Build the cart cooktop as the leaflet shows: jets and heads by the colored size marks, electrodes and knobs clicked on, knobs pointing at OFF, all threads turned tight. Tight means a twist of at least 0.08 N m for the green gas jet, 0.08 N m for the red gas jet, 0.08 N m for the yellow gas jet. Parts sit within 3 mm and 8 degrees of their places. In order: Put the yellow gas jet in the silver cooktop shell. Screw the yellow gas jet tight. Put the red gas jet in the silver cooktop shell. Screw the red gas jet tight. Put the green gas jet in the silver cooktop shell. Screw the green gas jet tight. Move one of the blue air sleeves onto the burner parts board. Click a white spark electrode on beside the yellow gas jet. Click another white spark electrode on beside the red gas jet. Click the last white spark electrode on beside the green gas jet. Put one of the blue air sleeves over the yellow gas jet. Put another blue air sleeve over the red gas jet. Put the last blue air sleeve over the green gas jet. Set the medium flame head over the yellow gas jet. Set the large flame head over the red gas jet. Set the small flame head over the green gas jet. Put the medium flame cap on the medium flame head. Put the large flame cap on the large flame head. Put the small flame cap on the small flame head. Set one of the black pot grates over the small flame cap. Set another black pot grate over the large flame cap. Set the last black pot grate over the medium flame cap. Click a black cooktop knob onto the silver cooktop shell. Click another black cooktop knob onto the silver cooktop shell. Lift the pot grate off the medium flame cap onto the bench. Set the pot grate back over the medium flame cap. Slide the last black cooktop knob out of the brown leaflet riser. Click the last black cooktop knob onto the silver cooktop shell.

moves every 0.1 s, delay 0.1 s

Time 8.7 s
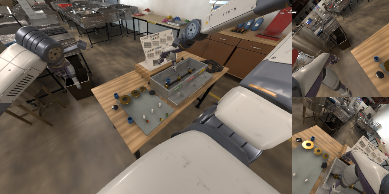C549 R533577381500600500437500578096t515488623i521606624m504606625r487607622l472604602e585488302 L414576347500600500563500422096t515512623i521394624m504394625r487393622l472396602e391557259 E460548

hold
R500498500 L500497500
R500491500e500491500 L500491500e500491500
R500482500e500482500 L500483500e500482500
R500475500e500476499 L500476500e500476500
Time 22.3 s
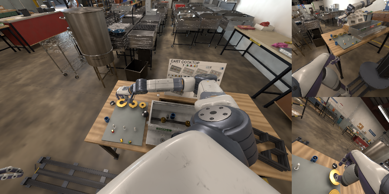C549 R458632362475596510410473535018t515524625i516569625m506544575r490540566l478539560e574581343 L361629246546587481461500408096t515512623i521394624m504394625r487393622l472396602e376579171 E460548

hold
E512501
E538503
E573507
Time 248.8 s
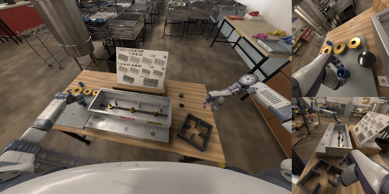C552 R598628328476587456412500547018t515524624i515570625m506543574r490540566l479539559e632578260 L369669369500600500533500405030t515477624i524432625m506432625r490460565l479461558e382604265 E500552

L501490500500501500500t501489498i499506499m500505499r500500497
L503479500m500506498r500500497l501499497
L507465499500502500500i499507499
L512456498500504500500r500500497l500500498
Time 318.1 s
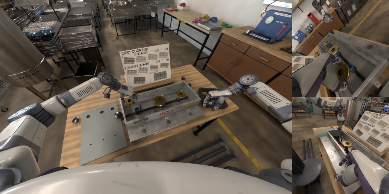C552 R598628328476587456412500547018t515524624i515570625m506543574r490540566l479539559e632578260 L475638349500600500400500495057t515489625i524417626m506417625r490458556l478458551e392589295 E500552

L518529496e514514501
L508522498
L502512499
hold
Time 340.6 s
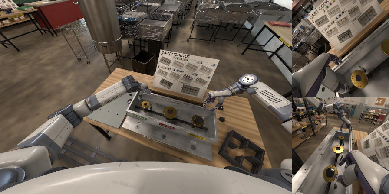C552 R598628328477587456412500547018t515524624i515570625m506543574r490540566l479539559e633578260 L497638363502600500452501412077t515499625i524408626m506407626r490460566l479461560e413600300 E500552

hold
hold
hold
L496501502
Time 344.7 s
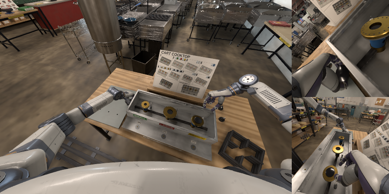C552 R598628328476587456412500547018t515524624i515570625m506543574r490540566l479539559e632578260 L468673374500600500441500419053t515489624i524420625m506421625r490460565l479461559e404604292 E500552

Lr500500497l501500497
L500498500
L500491500r500500497
L500480500r500499497l500500498
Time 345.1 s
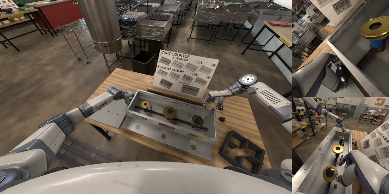C552 R598628328476587456412500547018t515524624i515570625m506543574r490540566l479539559e632578260 L468673374500600500441500419052t515488624i524421625m507421625r490460561l479461555e404604292 E500552

L501466501
L501455500
L503449499r500499498l500499498
L508448496e490482507
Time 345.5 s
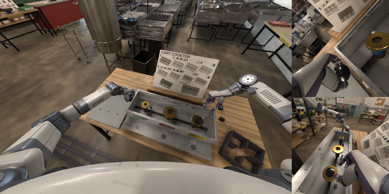C552 R598628328476587456412500547018t515524624i515570625m506543574r490540566l479539559e632578260 L468658374500600500441500419052t515488624i524421625m507421625r490459558l479461553e401601292 E500552

L519453491e497486509
L531463485r499499499l500499499e505492510
L542477480e514501510
L547489479e521507510
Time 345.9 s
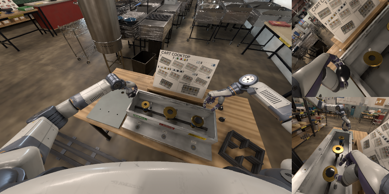C552 R598628328476587456412500547018t515524624i515570625m506543574r490540566l479539559e632578260 L477641369500600500441500419052t515488624i524421625m507421625r490458557l478460551e399595296 E500552

L550497477r500498499l500499500e525511509
L551499476e528511509
L550499476
L550499476500500499500
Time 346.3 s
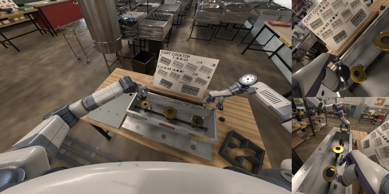C552 R598628328476587456412500547018t515524624i515570625m506543574r490540566l479539559e632578260 L497639359500600500441500419052t515488624i524421625m507421625r490457556l478459551e409599299 E500552

L550500477
L550500477
L550499477
L550499476
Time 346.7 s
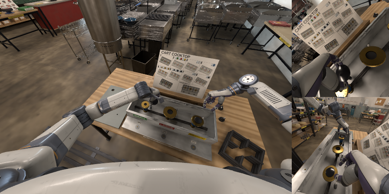C552 R598628328477587456412500547018t515524624i515570625m506543574r490540566l479539559e632578260 L515639351501600500441500419052t515488624i524421625m507421625r490457556l478458551e423604302 E500552

L551499476e541504504
L548501477500500499500e540503502
L542508480e535505498
L531517485
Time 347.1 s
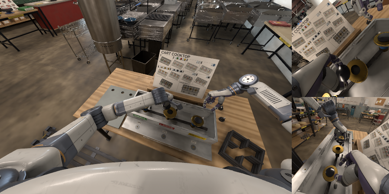C552 R598628328477587456412500547018t515524624i515570625m506543574r490540566l479539559e632578260 L538640340502600500441501419052t515488624i524421625m507421625r490457556l478458551e440606303 E500552

L518521491
L506519497
L499512500
L499504500
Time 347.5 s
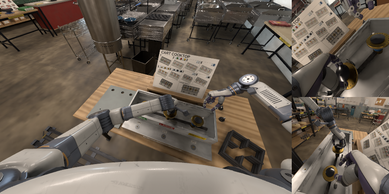C552 R598628328476587456412500547018t515524624i515570625m506543574r490540566l479539559e632578260 L544648337502600500441501419052t515488624i524421625m507421625r490457556l478458551e448609300 E500552

hold
hold
L500499500
hold
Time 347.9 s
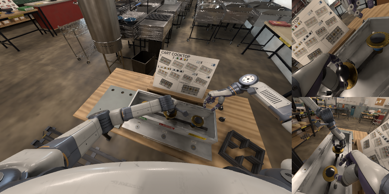C552 R598628328476587456412500547018t515524624i515570625m506543574r490540566l479539559e632578260 L544648337502600500441501419052t515488624i524421625m507421625r490457556l478458551e448609299 E500552

L499500501
L500500502500500501500
L500501502
L501502501500500501500
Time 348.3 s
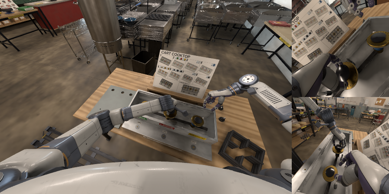C552 R598628328476587456412500547018t515524624i515570625m506543574r490540566l479539559e632578260 L544649337501600500441501419052t515488624i524421625m507421625r490457556l478458551e448609300 E500552

L500504500
L500505499
L499505499
L500505500
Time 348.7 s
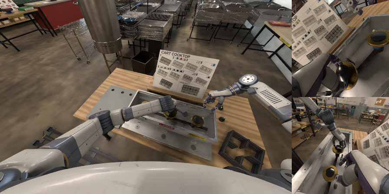C552 R598628328476587456412500547018t515524624i515570625m506543574r490540566l479539559e632578260 L544651337500600500441500419052t515488624i524421625m507421625r490457556l478458551e448610299 E500552

L500505500
L500499500
L500499500
hold
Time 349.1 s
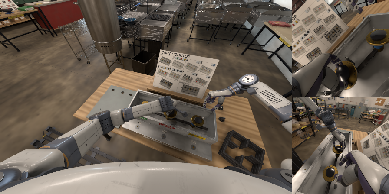C552 R598628328476587456412500547018t515524624i515570625m506543574r490540566l479539559e632578260 L544651337500600500441500419052t515488624i524421625m507421625r490457556l478458551e448610299 E500552

hold
hold
hold
Lt501488499i499506500
Lt500494500i499503500m500503500
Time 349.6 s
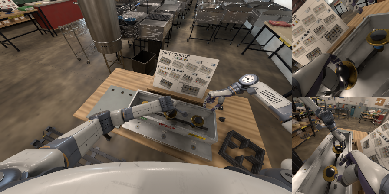C552 R598628328476587456412500547018t515524624i515570625m506543574r490540566l479539559e632578260 L544651337501600500441500419052t515488624i524421625m507421625r490457556l478458551e448610299 E500552

Lt500501500i500499500m500499500
Lt500502500i500498500m500498500
Lt500504500i500495500m500495500
Lt500509500i500490500m500489500r500502502l500501502
